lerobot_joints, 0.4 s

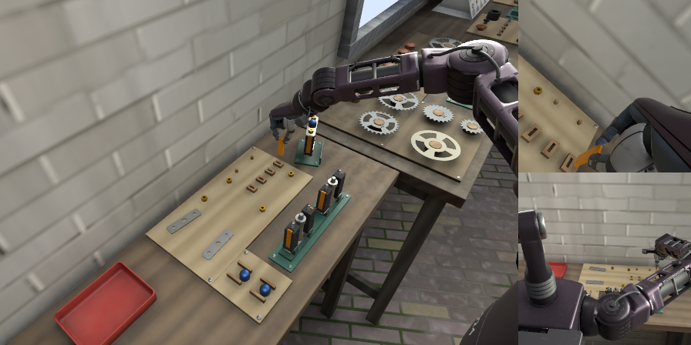R joints 102 53 -121 80 79 -37 37, 611 -312 967, 0 0 -100, 100 1 0, 4, tips 13 27 105, 14 49 106, 5 38 54, -8 34 49, -18 35 44. Torso joints 693. Base. Camera 223 276 1536, 44 -56 -70, -79 -62 1
{"j1.pos": 101.6, "j2.pos": 52.9, "j3.pos": -121.3, "j4.pos": 79.8, "j5.pos": 78.6, "j6.pos": -37.2, "j7.pos": 36.7, "grip.pos": 4, "thumb_x.pos": 12.8, "thumb_y.pos": 27.1, "thumb_z.pos": 104.6, "index_x.pos": 13.7, "index_y.pos": 49.0, "index_z.pos": 106.1, "middle_x.pos": 5.2, "middle_y.pos": 37.5, "middle_z.pos": 54.1, "ring_x.pos": -7.9, "ring_y.pos": 33.9, "ring_z.pos": 49.1, "little_x.pos": -18.1, "little_y.pos": 34.6, "little_z.pos": 43.9, "t1.pos": 692.5, "forward.pos": 0.0, "left.pos": 0.0, "turn_left.pos": 0.0}

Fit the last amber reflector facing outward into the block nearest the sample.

{"j1.pos": 114.8, "j2.pos": 64.0, "j3.pos": -120.4, "j4.pos": 98.0, "j5.pos": 76.3, "j6.pos": -50.2, "j7.pos": 40.0, "grip.pos": 0, "thumb_x.pos": 13.7, "thumb_y.pos": 37.2, "thumb_z.pos": 101.8, "index_x.pos": 15.3, "index_y.pos": 38.7, "index_z.pos": 102.5, "middle_x.pos": 5.2, "middle_y.pos": 38.0, "middle_z.pos": 53.4, "ring_x.pos": -8.8, "ring_y.pos": 35.1, "ring_z.pos": 47.9, "little_x.pos": -18.0, "little_y.pos": 34.9, "little_z.pos": 43.0, "t1.pos": 694.6, "forward.pos": 0.0, "left.pos": -0.1, "turn_left.pos": 0.0}
